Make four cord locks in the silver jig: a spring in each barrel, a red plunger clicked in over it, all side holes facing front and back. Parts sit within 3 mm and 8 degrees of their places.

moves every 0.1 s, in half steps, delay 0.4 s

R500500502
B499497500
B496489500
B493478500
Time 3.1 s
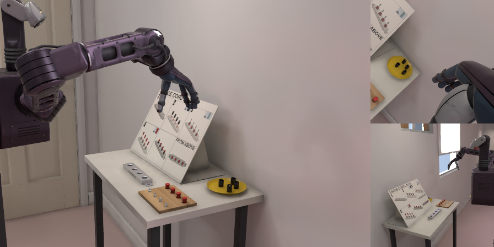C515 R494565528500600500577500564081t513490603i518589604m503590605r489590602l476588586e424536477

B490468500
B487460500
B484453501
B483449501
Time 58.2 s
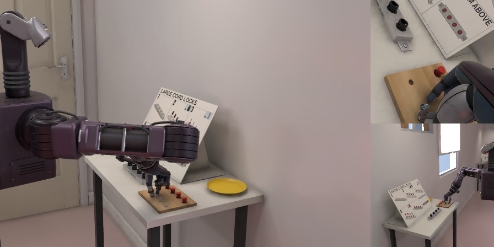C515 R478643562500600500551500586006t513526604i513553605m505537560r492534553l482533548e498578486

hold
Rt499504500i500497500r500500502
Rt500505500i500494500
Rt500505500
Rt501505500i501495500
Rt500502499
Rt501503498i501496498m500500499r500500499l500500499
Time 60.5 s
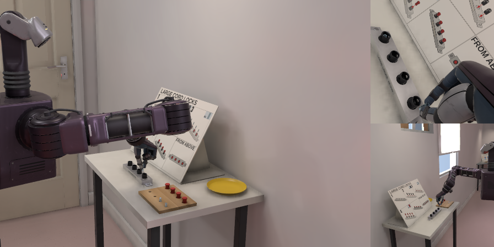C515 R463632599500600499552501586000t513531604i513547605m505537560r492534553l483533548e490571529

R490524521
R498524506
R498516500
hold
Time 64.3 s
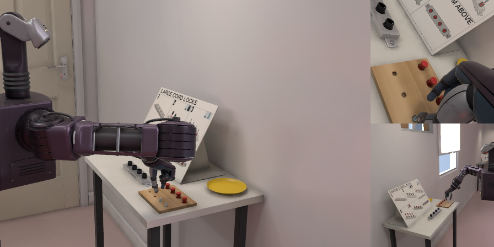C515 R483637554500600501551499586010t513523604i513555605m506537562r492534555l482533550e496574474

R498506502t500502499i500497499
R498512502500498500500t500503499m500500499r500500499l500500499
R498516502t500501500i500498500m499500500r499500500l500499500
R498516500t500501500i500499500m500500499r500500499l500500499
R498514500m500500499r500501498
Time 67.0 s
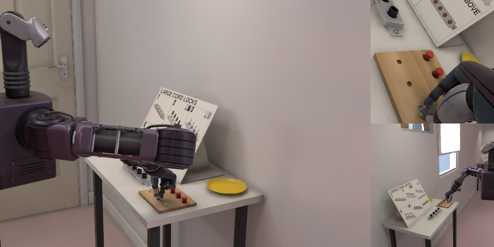C515 R483639554500600500551500586000t513530604i514546605m505537559r492534553l482533548e496575474

R454496605e495494628
R452498605e485498625
R452498607e477502619
R452500609e470502612
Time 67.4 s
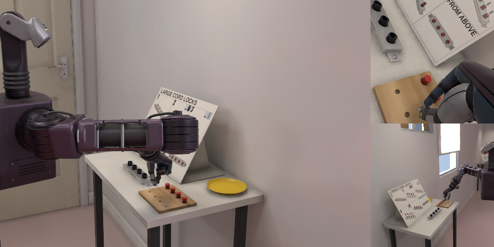C515 R478632568500600500551500586000t513530604i514546605m505537559r492534553l482533548e498570494

R454502603
R459504593
R469510572
R481518543
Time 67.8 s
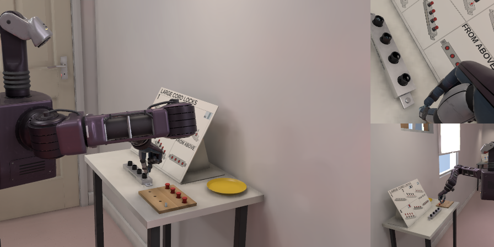C515 R469632589500600500551501586000t513530604i514546605m505537559r492534553l482533548e494570519

R491522519
R496522506
R498516500
hold
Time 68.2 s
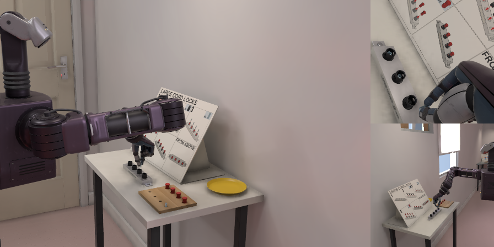C515 R461634607500600499551501586000t513530604i514546605m505537559r492534553l482533548e488573533

hold
R498500500
hold
Rt499502499i500498499l500500499
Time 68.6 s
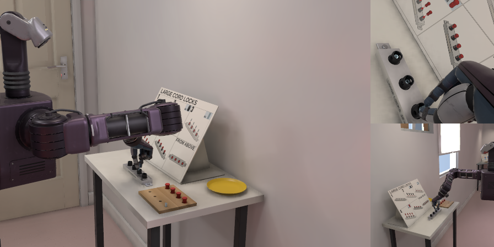C515 R461638608500600500551500586000t513530604i514546605m505537559r492534553l482533548e487575534

Rt500501500i500499500l500500499
Rt500499500i500501500l500500501
Rt501497500i500503500l500500501
Rt500495500i499505500
Rt500493500i499509500m500500501r500500501l500500501
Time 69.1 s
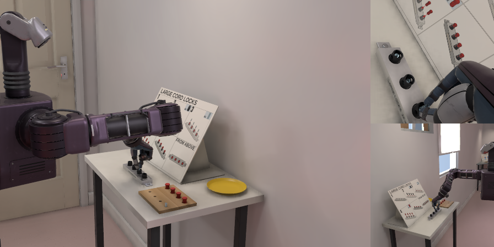C515 R461638608500600500551500586000t512530604i514546605m505537559r492534553l482533547e487576534

Rt500496500i499507500m500500502r500500502
Rl500500501
R498498500m500500502r500500502
R500488498
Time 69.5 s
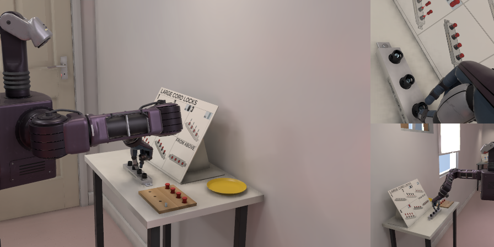C515 R461638608500600500551500586006t513525604i513551605m505537559r492534553l482533549e487576534

R503478492
R513476465e516478469
R525482434e531474438
R539488409
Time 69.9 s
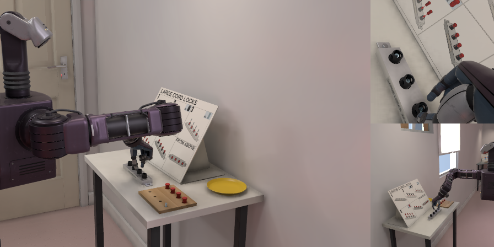C515 R461637608500600500551500586010t513523604i513555605m505537562r492534555l482533549e487575534

R546494395
R546498389
R546500389e525496379
R546500389e515498371
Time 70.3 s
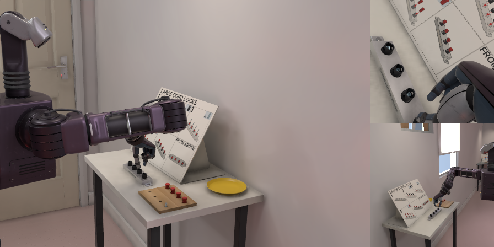C515 R466633597500600501551500586010t513523604i513556605m505537562r492534555l482533550e493571523

R546500391e503498370
R546502389e492500363
R544502393
R539508401
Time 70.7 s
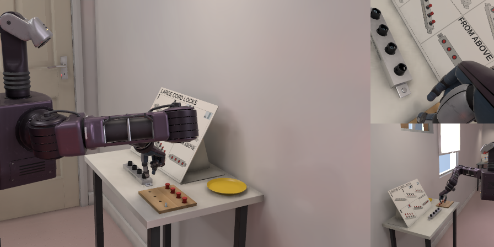C515 R476633574500600501551499586010t513523604i513556605m505537562r492534555l482533550e498571498

R534516416
R522524445
R510526473
R503518492
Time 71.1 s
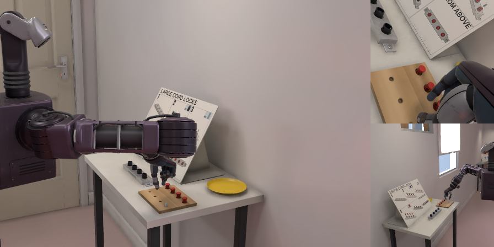C515 R485634553500600501551499586010t513523604i513556605m505537562r492534555l482533550e495572471

hold
hold
hold
R500504502t500502500i500497500
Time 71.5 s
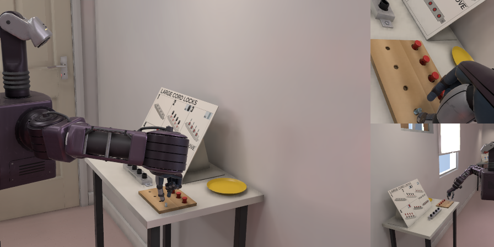C515 R488638545500600500551500586010t513523604i513556605m505537562r492534555l482533550e492575462

R500510502i500497499m500500499r500500499l500500499
R498516502m499500500r499500500l500500501
R498516500t500502500i500498500m500500499r500500499l500500499
R498514500t500501500i500500501m500500501r500500501l500500501
R500512500t500502500i500499500m500500499r500500499l501500499
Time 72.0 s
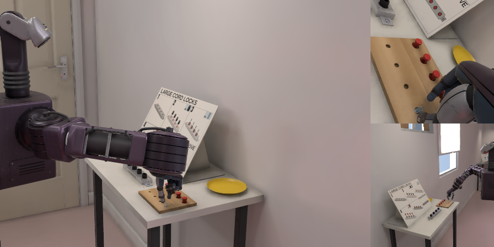C515 R488639545500600500551500586008t513524604i513554605m505537562r492534555l482533549e492575462

Rt500499500i499500500m500500501r500500501l501500501
R498502502t499500500i500501500
Ri500501500
hold
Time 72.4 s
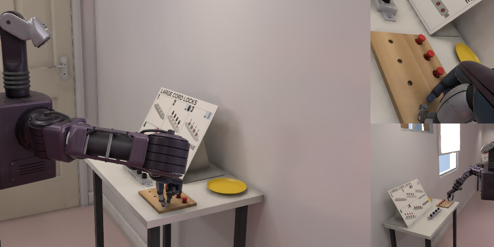C515 R488642545500600500551500586006t513526604i513552605m505537562r492534555l482533549e492577462

hold
Rt500504500i500496500
hold
Rt500504500i500496500
Rt500504500i500496500
Rt500504500i500496500
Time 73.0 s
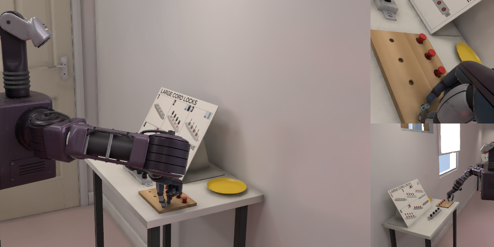C515 R488643545500600500551500586005t512527604i513552605m505537562r492534556l483533550e492577463

Rt500504500i500495500
Rt501502499i501497499r500500499
Rm500500498r500500498l500500499
R500496500l500500498
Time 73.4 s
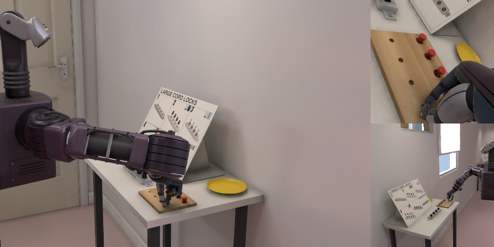C515 R488643545500600500551500586000t512531605i513548606m505537562r492534556l483533550e492577463

R498488500t500503499i500498499m500500498r500500498
R496474506
R493460514
R485454535e512472533
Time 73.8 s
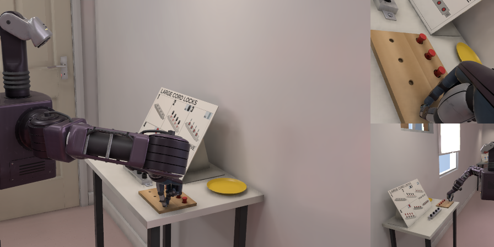C515 R488643545500600500551500586000t513531604i514547605m505537561r492534554l482533549e492577462

R473460564e525466574
R464472588e528474610
R457486601
R454496605
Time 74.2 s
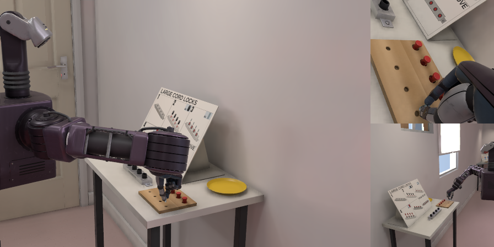C515 R487636548500600501551500586000t512531604i513547605m505537560r492534553l482533548e493574465

R454498607
R454500605e493496630
R452500607
R455500599
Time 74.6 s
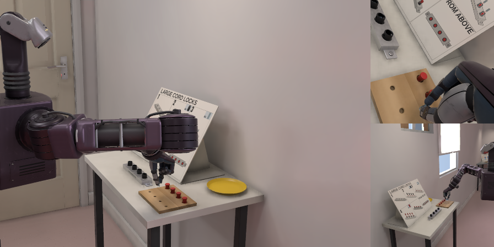C515 R479632567500600500551500586000t512531604i513547605m505537560r492534553l482533548e498570489

R459504589
R471510568
R481520541
R491522519
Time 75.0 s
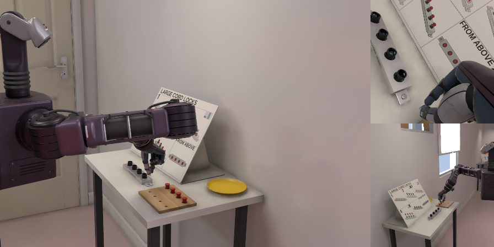C515 R471632588500600499551501586000t512531604i513547605m505537560r492534553l482533548e496570513

R496522506
R498514500
R498508500
R498502500e498492504
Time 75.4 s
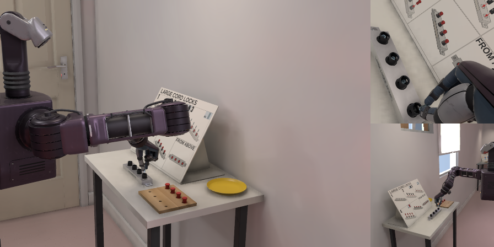C515 R467636598500600500551500586000t512531604i513547605m505537560r492534553l482533548e493573524

Re498492504
hold
Rt500501500m500500499r500500499l500500499
R498498500500502500500i500499500l500500499
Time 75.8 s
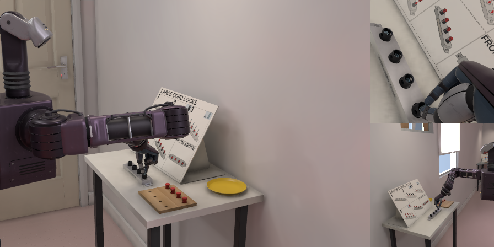C515 R467638598500600500551500586000t512531604i513547605m505537560r492534553l482533548e492574524

Rt500499500i500501500m500500501r500500501l500500501
Rt500497500i500504500m500500501r500500501l500500501
Rt500495500i499505500
Rt500491500i499510500m500500501r500500501l500500501
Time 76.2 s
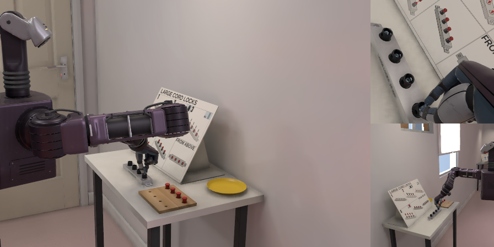C515 R467638598500600500551500586000t512531604i513547605m505537560r492534553l482533547e492574524

hold
Rm500500501r500500501
Ri500502500m500500501r500500501l500500501
hold
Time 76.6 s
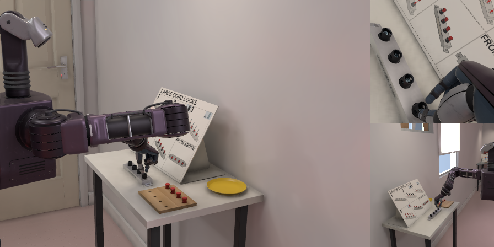C515 R467638598500600500552500586007t512526604i513553605m505537561r492534554l482533549e492574524

hold
R498490502500498500500
R491480509
R474480532500496500500
R454486557500496498500
R438494580500494498500
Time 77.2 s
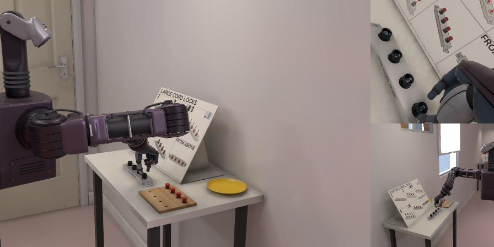C515 R467638598500600500552500586014t512521604i513558605m505537562r492534555l482533550e492573524

R431498587500494500500e446504584
R434504583500494500500e440508582
R441508572e445510566
R458516547502496500500
